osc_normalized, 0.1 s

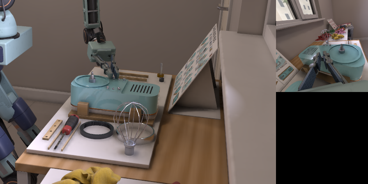R 457 -23 861, 45 -86 -25, -89 -46 1, 11. Base. Camera 685 -1514 1366, -8 93 -35, 99 11 6

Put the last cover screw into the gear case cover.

[0.000, 0.000, 0.000, 0.000, 0.000, 0.000, 0.65, 0.000, 0.000, 0.000]
